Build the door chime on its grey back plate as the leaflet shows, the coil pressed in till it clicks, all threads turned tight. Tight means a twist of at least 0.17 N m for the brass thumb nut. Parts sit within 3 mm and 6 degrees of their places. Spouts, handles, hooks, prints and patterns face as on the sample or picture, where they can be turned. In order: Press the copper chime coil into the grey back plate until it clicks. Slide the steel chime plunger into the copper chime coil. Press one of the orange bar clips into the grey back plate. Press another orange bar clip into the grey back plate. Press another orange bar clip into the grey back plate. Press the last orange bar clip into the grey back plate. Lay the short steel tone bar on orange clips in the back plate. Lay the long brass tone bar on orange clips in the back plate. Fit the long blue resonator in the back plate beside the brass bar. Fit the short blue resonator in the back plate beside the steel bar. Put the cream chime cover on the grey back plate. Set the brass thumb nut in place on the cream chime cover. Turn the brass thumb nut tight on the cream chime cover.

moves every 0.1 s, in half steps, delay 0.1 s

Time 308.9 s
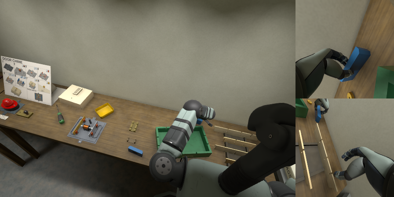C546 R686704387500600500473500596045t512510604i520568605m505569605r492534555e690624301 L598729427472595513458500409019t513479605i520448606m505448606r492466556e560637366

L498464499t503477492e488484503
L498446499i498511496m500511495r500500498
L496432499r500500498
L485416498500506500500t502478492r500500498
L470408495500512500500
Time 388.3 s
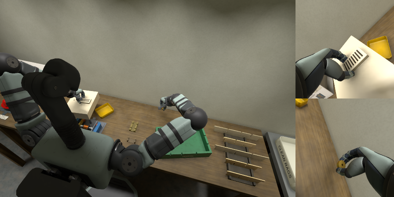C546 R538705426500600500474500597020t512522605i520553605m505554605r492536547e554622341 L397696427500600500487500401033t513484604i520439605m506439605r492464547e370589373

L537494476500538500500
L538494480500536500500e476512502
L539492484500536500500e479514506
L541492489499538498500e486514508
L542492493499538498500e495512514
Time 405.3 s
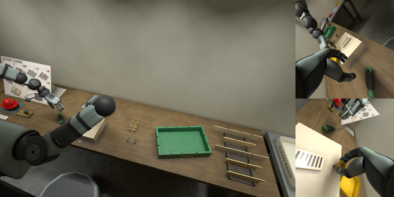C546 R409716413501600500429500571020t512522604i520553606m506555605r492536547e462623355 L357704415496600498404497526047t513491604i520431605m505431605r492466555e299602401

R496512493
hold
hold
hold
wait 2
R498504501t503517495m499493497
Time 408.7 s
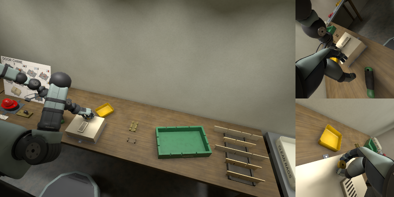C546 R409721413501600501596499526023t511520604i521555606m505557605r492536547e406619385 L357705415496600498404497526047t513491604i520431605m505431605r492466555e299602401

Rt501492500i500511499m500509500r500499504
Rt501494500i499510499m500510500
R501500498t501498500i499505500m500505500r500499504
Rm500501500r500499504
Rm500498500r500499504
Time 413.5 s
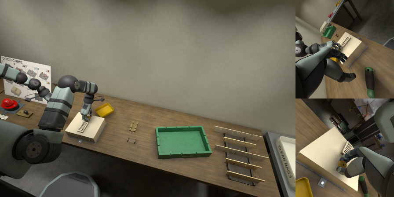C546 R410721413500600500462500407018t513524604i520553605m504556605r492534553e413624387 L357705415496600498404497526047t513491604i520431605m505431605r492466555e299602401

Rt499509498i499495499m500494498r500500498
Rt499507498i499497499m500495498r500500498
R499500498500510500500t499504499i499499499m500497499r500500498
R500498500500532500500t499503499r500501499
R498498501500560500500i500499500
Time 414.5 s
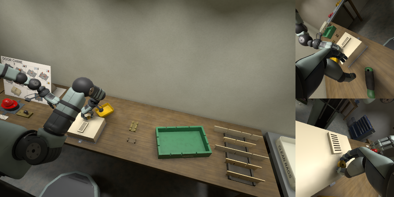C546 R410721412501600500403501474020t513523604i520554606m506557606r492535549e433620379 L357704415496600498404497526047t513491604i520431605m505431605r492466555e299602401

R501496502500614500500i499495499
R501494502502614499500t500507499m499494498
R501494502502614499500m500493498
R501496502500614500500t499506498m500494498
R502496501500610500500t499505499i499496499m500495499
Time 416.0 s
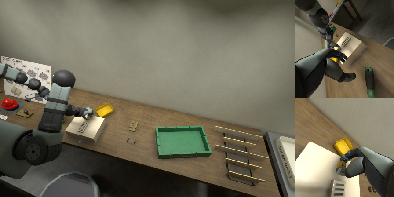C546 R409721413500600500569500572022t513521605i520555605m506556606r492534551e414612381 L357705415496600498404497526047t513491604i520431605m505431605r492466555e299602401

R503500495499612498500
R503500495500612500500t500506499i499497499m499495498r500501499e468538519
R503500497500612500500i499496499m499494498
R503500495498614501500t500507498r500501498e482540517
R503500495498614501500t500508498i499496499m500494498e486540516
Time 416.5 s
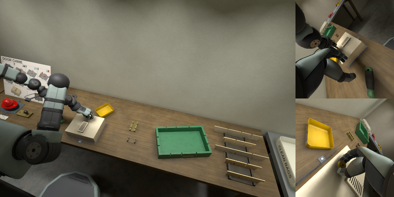C546 R409721413501600501597499477021t513522605i520554605m505556605r492535550e403621386 L357705415496600498404497526047t513491604i520431605m505431605r492466555e299602401

R501500496500612500500r500500498e491538515
R501500496500610500500t500509498r499501498e505534511
R501498496500612500500
R501498496500612500500i499496499e550532508
R501500498501612502500t500508498e575522501
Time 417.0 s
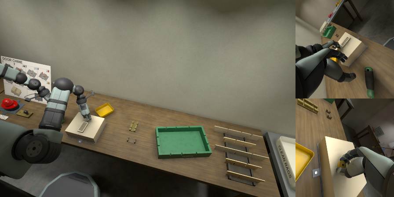C546 R410721413501600501530500405020t513522604i520554605m505556606r491536547e404630390 L357705415496600498404497526047t513491604i520431605m505431605r492466555e299602401

R499498498501596502500t500503499i500498499m500497499
R499498498500574500500t500499500i500499500m500499500
R499498498500544500500i500500499m500500499
Rt500498500i500501500m500500499
R498498499502482499500m500500499
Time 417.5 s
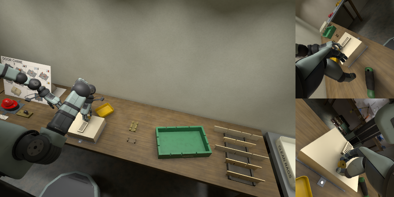C546 R410721413500600500464500407023t513522604i520556605m505559606r491536547e424636388 L358704415496600498404497526047t513491604i520431605m505431605r492466555e299602401

R498500499502452499500t500497500i499502500m500501500
R497500497500422500500t500494500i499507500m500505500r500499502
R499498496500400500500t500494500i499509500m500507500r500499504
R499498496500388500500i500506500
R499500496500388500500i500502500m500502500r501499505e415458485
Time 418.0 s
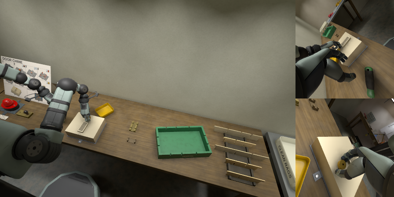C546 R409721413500600500525500403036t513516604i519564605m505564606r491535550e408631390 L357705415496600498404497526047t513491604i520431605m505431605r492466555e299602401

R501500496500388500500m500499500
R501500496502388499500r500499504e471466483
R499500496502388501500e514478492
R499498498501388502500r500499502e529478492
R502496499500386500500
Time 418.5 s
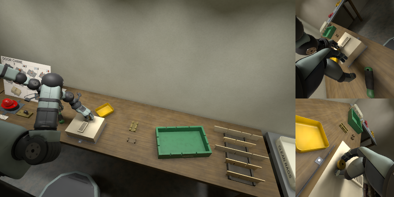C546 R409721413500600500596500472037t513514604i519564605m505564605r491534555e397621386 L357704415497600498404497526047t513491604i520431605m505431605r492466555e299602401

R499498498502388499500
R499498496502388501500e520464482
R499498496502390501500
R499498498502396501500
R501498498501404502500
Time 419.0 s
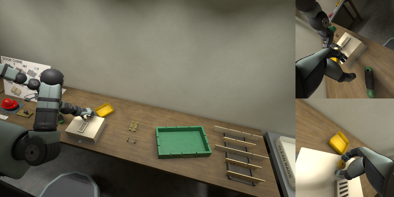C546 R409721412501600500574500567037t513514604i519564605m505564605r492534556e402611381 L357704415497600498404497526047t513491604i520431605m505431605r492466555e299602401

R501498498501410502500e570476475
R501498498502418499500e563480473
R500496500502426499500
R500496500502428499500
R502496499502424501500
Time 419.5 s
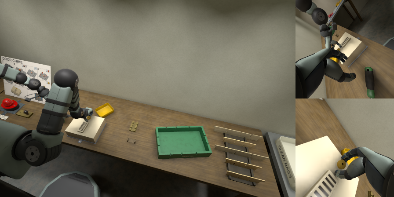C546 R409721412501600500507500600037t513514604i519564605m505564605r492534556e421606375 L357704415497600498404497526047t513491604i520431605m505431605r492466555e299602401

R502498499502422501500
R500498500502414499500
R498498499500402500500
R498498499500392500500
R498498499502386499500
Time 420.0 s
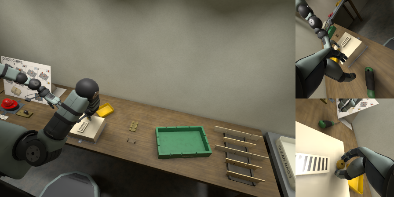C546 R409721412500600500434500575037t513514604i519564605m505564605r492534556e443611367 L358704415496600498404497526047t513491604i520431605m505431605r492466555e299602401

R499500498502384499500
R499500498500386500500
R499500496500386500500
R497500495500388500500
R498500494499388498500
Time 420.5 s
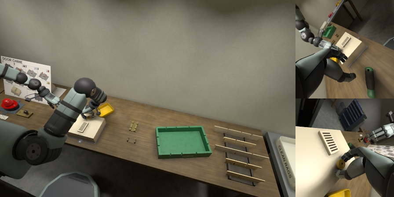C546 R410721413500600501402500480037t513514604i519564605m505564605r492534556e437618376 L357705415496600498404497526047t513491604i520431605m505431605r492466555e299602401

R499500496499388498500
R497500497500394500500t500502500i500497500m500497500
R497500497498414501500t500505500i500495500m500495500
R499498496500440500500m500495500
R501498496500472500500t500504500i500495500m500495500
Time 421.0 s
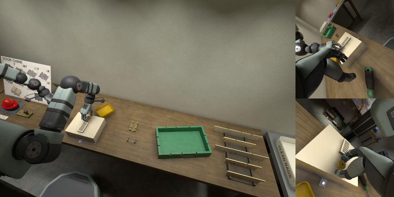C546 R409721413500600500456500410032t513517604i519561605m505561605r492534556e416624387 L357705415496600498404497526047t513491604i520431605m505431605r492466555e299602401

R501498498t500504500i500495500m500495500
R501500498500500500500
Rt500503500m500499500
Rt500504499i500498499m500496498
Rt502518495i499491497m500490496r500500498
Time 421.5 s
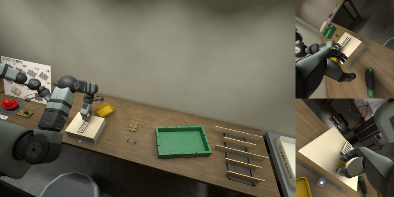C546 R410721413500600500463500407023t513521604i520556605m505557606r492534556e412625387 L357704415496600498404497526047t513491604i520431605m505431605r492466555e299602401

Rt503529488i498485495m499484493
Rt503530487i498484495m499484493r500500497
Rt503529488m499483493
Rt502526490i499486496m500485494r500500498
Rt502522492i499488496m500487495r500500498
Rt501518494i499491497m501490496r500500498
R501500498500510500500t500510497i499495498m501494498r500500498
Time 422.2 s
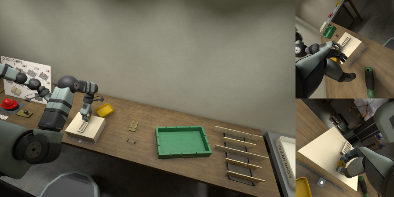C546 R409721413500600500462500407019t513523604i520554605m504555605r492534552e412625387 L357704415496600498404497526047t513491604i520431605m505431605r492466555e299602401

R501500498500532500500t499506498i499497499m501496498r500500498
R501498498500560500500t500504499i499498499m500496499r500500498
R501498498500588500500t500505499r500501498
R501498498500606500500t501509498i499496499m500493498
R499498498500612500500t502515496i499492498m500490496
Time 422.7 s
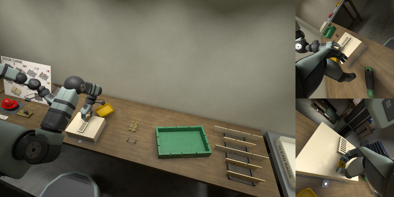C546 R410721412500600500429500430021t512522604i520555605m505557606r492534549e423623384 L357704415496600498404497526047t513491604i520431605m505431605r492466555e299602401

R499498498500614500500t503520493i498489497m500487495r500501499
R500496500500614500500t503520494e565472448
R500496500500612500500t503519494
R499496498499612498500t502518495i498490497m499489496r500501499
R499498498499614498500t501515496i499492498m499491497
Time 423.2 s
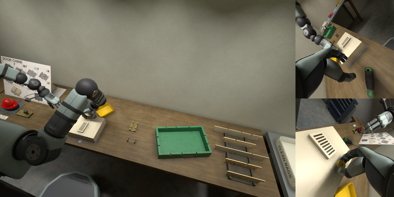C546 R409721412500600500403500526020t513523604i520555605m506556605r492535548e441615372 L357705415496600498404497526047t513491604i520431605m505431605r492466555e299602401

R499498498500614500500t501512496i499493498m499492497
R499498498502606499500t501510498i499494499m500493498
R499498498499594498500t501508498i499495499m500494498e469486514
R499498498499582498500t501507498e468494519
R499500498500576500500t501506499i499496499m500494498
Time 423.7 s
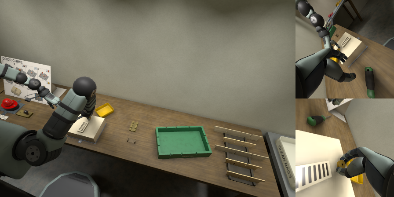C546 R409721412500600500468500595021t513523604i520555605m505556606r492536547e440610368 L357704415496600498404497526047t513491604i520431605m505431605r492466555e299602401

R499500498500572500500t501505499m500495499e409490540
R499500496500572500500t501506499m500495498r500500501e400496543
R499502496498574501500t500507498e419514540
R499502498498582501500e438532539
R499500498500592500500m500494498e437536535
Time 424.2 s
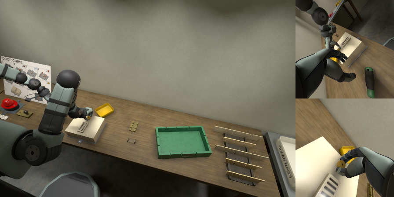C546 R409721413500600500534500594021t513522604i520555605m506556606r492536547e421609377 L357704415496600498404497526047t513491604i520431605m505431605r492466555e299602401

R501500498499602498500t502510498i499495499m500493498
R499502498498610499500t502514496i499493498m499491497
R499502498498614499500t502515496r500500499
R499502498500614500500t502514496i499494498m499493497
R501502498500614500500t502512497m500493498
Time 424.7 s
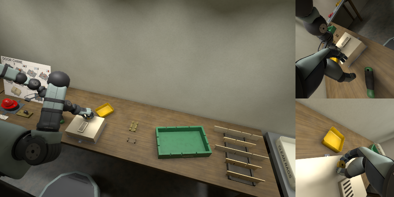C546 R409721413501600500596499529020t513522604i520554605m505555605r492536548e405617385 L357704415496600498404497526047t513491604i520431605m505431605r492466555e299602401

R501502498500614500500e482540517
R501502498500612500500e483538515
R501500498500612500500e491536513
R501500498501612502500e505536513
R504500499501612502500e523530510
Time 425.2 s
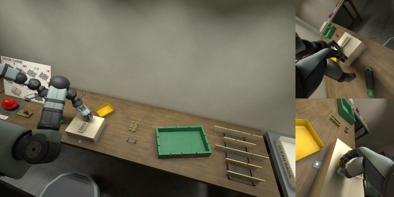C546 R409721413501600500573500432020t513522604i520554605m505555606r492536547e401627389 L357704415496600498404497526047t513491604i520431605m505431605r492466555e299602401

R504500499501612502500
R504500499500610500500t501509498i499495499m500494498e577528502
R504500499500596500500t500504499i500498499m500497499
R504500499500576500500t500499500i500500499m500500499
R504500499501544502500i500500499m500500499
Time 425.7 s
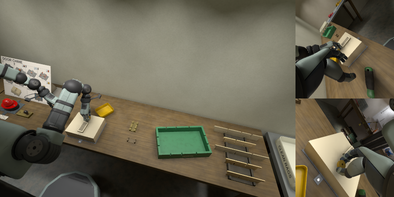C546 R409721413501600500483500401021t513523604i520555605m505556606r492536547e416634390 L357704415496600498404497526047t513491604i520431605m505431605r492466555e299602401

Rt501499500i500501500m500500499
R499500498502482499500t501498500m500499500
R499500498502454499500t500497500i500502500m500501500
R499500498502424499500t500494500i499506500m500506500r500499502
R499500496500400500500t500494500i499508500m500508499r500499504
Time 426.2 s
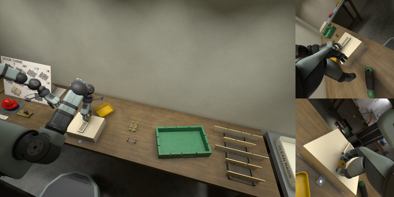C546 R409721413500600500479500402025t513520604i520558605m505559606r492536547e418635390 L357704415496600498404497526047t513491604i520431605m505431605r492466555e299602401

R499500496500390500500i500505500m500506499r500499505e403460492
R499498496500388500500m500502500r500499505
R501498496500388500500m500499500r500499504
R501500496501388502500r500499504e476468486
R501500496502388501500e517480493
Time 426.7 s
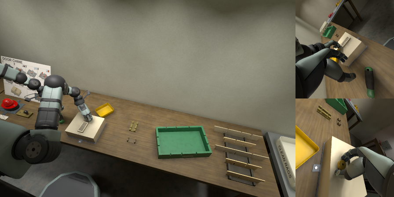C546 R409721413501600500569499428037t513515604i520564605m505565605r492534553e396624387 L357704415496600498404497526047t513491604i520431605m505431605r492466555e299602401

R499500498502388501500e531478492
R500498500502388499500
R499498498502388499500
R499498496501388502500e520464482
R499498496501388502500
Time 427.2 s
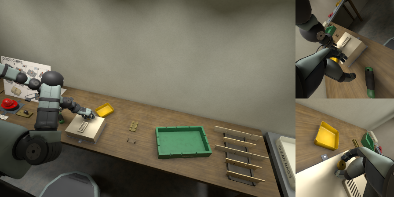C546 R409721413501600500597499523037t513514604i520564605m505564605r492534555e399615383 L357704415496600498404497526047t513491604i520431605m505431605r492466555e299602401

R499498498502396501500
R501498498502406501500
R501498498502412499500e569478478
R501498498502420499500e563480473
R499496498502426499500
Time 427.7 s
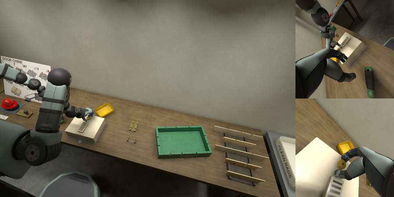C546 R409722412500600500540500592037t513514604i520564605m505564605r492534556e413608378 L357705415496600498404497526047t513491604i520431605m505431605r492466555e299602401

R499496498501428502500
R500496500500426500500
R502498501502422499500
R500498500502416499500
R498498499500404500500
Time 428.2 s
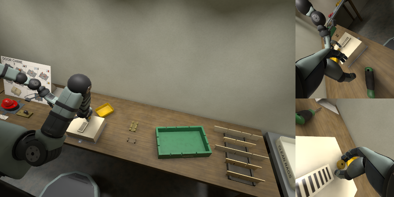C546 R409721412501600500473500596037t513514604i520564605m505564605r492534556e437609369 L357704415496600498404497526047t513491604i520431605m505431605r492466555e299602401

R498498499500392500500
R499498498501386502500
R499500498500386500500
R499500498500386500500
R497500497500386500500
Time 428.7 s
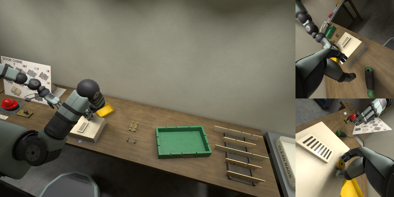C546 R410721412500600500406500534037t513514604i520564605m505564605r492534556e442615371 L357704415496600498404497526047t513491604i520431605m505431605r492466555e299602401

R497500495500386500500
R498500494500386500500
R499500496500388500500
R499500496500396500500t500502500i500498500m500498500
R497500497500414500500t500504500i500496500m500496500
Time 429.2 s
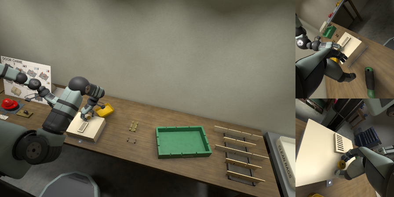C546 R410721413500600501424501435037t513514604i520564605m505564605r492534556e425622383 L357705415496600498404497526047t513491604i520431605m505431605r492466555e299602401

R499498496500438500500m500496500
R499498496500468500500t499504500i500496500m500496500
R501500498500490500500i500496500m500496500
Rt500503500i500496500m500496500
Rt500503500i500496500m500496500
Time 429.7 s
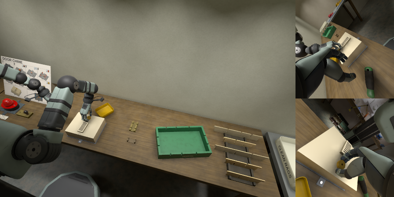C546 R409721413500600500463500407027t513519604i520559605m505559605r492534556e412625388 L357704415496600498404497526047t513491604i520431605m505431605r492466555e299602401

Rt500503500
Rt500501500i500501500m501500500
R499498498t501515496i499493498m500493497r500500499
Rt503529488i498486495m500486493r500500497
Rt504536482i497481493m499481491
Rt504533484i497483494m499483492
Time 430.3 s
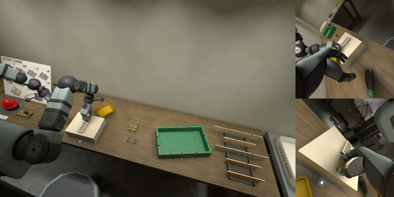C546 R410721413500600500462500407019t513524603i520555605m505556604r492534554e412625388 L357705415496600498404497526047t513491604i520431605m505431605r492466555e299602401

Rt504531486i497483494m499482493r500500498
Rt504528488i498484495m500484494r500500498
Rt503525490i499487496m500487495r500500498
Rt502519493i499490497m500490496r500500498
R501498498500506500500t501511497i499494499m500494498r500500498
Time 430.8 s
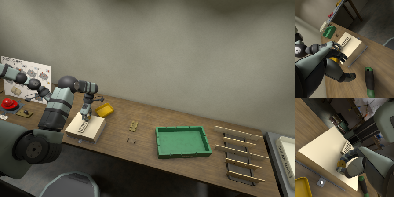C546 R410721413500600500462500407019t513524604i520554605m505555605r492534551e412625388 L357704415496600498404497526047t513491604i520431605m505431605r492466555e299602401

R501498496500528500500t500507498i499496499m500496498r500500498
R501498496500554500500t500505499i499497499m500497499r500501498
R501498498500582500500t500504499i499498499m500498499
R499498498500602500500m500497499
R499498498500612500500t501509498i499496499m500495498r500501500
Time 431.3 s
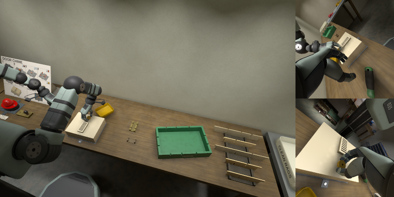C546 R410721412500600500431500427021t512522604i520555605m505556605r492535548e422623385 L357705415496600498404497526047t513491604i520431605m505431605r492466555e299602401

R499496498500614500500t502516496i499492498m500491497
R499496498500612500500t502523492i498488496m500488495
R500496500500612500500m500487495r500501499e557472450
R498496501500612500500i498487496
R500496500499612498500t502519494i498488497m500488496
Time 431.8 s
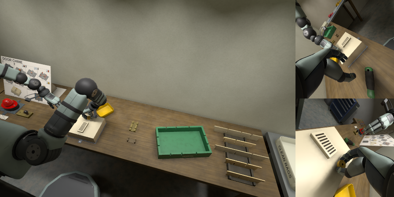C546 R409722412500600500402500522019t513524604i520555605m505556605r492536548e441616372 L357704415496600498404497526047t513491604i520431605m505431605r492466555e299602401

R500496500499612498500t502518494i499490497m500490496
R500498500502608499500t501515496i499491498m500491497
R500498500502598499500t501512497i499493498m499493498e468484511
R499498498500584500500t500508498i499495499m499494498e467492517
R499498498500578500500t500505499i499496499m500496499e449494528
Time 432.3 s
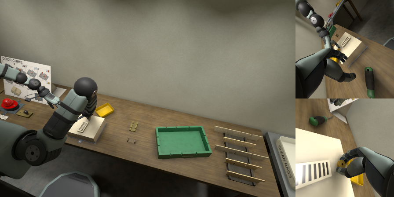C546 R409722412500600500465500594020t513523604i521555605m505556605r492536547e441610368 L357705415496600498404497526047t513491604i520431605m505431605r492466555e299602401

R499500498500574500500t500504499i499497499m500497499
R499500498498572499500t500503499i499498499r500499501e396492544
R499500498498572499500t500503499r500499502e413510539
R499500498500582500500t500505499i499497499m500496499r500499503e438530539
R501500498500590500500t501510498i499495499m500494498r500500502e439536537
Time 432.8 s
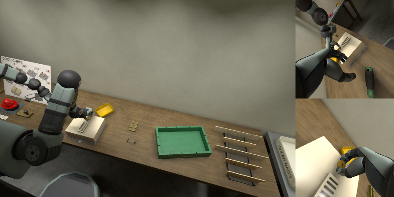C546 R409721413501600500531500595022t512522604i520555605m505556606r492535548e421609377 L357705415496600498404497526047t513491604i520431605m505431605r492466555e299602401

R501502498500600500500t502515496i499492498m500491497r499500500
R501502498499608498500t502517495i499491498m500491496r500501498
R501500498499614498500
R501500498500614500500t502515496i498493498m500492497
R501500498500614500500t502513497i498494498m500493498r500500499
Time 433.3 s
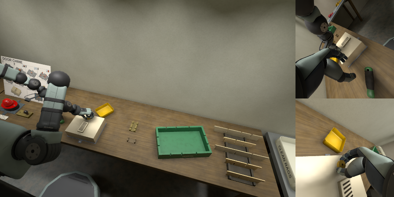C546 R409721413501600500597499523020t512523604i521554605m505555605r492536548e404619386 L357704415496600498404497526047t513491604i520431605m505431605r492466555e299602401

R503502497500614500500t501512497e479540516
R503502497498614501500t501511497i499495498m500494498
R501500498498612501500t501510498i499496499m500495498e489538513
R503500497500612500500t501509498e499532511
R503500497500612500500e517532510
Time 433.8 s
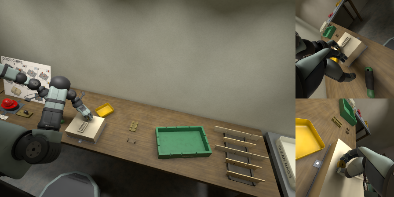C546 R409721413501600500576500435020t512522604i520555605m505555605r492536547e401627389 L357704415496600498404497526047t513491604i520431605m505431605r492466555e299602401

R503500497500612500500e546532509
R503500497500610500500
R503500497500598500500t501504499i500497499m500497499e588520496
R503500497501580502500t500499500i500499500m500499500
R501498498501550502500i500501500m500501500
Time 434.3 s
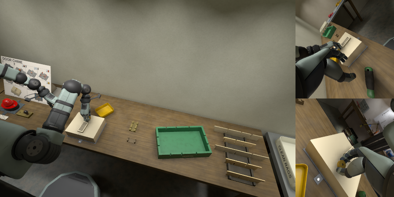C546 R409721413501600500486500401021t512523604i520555605m505556605r492536547e415634390 L357704415496600498404497526047t513491604i520431605m505431605r492466555e299602401

R501498498502522499500t500499500
R501500498502488499500t500499500i500501500
R499500498500458500500t500498500i500501500m500500499
R498500499500430500500t500494500i500506500m500505500r500500501
R497500497502404499500t501494500i500507500m500507500r500499504
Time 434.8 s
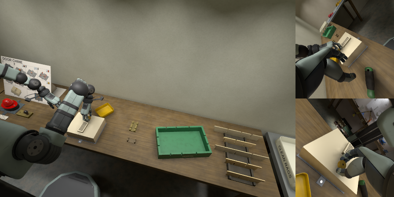C546 R410721413500600500477500403025t512521604i520557605m505558605r492536547e419634389 L357704415496600498404497526047t513491604i520431605m505431605r492466555e299602401

R501500496500390500500m501507500
R501498496500388500500m500503500r500499505
R499500496500388500500r500499504
R499500496500388500500t500499500m500499500r500499504e467466484
R501500496501388502500e506474490
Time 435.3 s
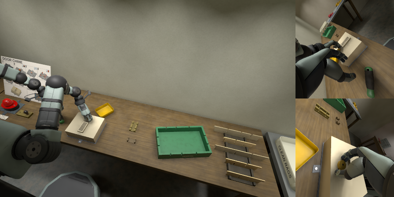C546 R409721413500600500567500425037t513515604i520564606m505565605r492535553e397625388 L357704415496600498404497526047t513491604i520431605m505431605r492466555e299602401

R501498498501388502500e527476493
R500498500502388501500
R499498498502388501500
R499498496502388499500e518464481
R499498496502390501500
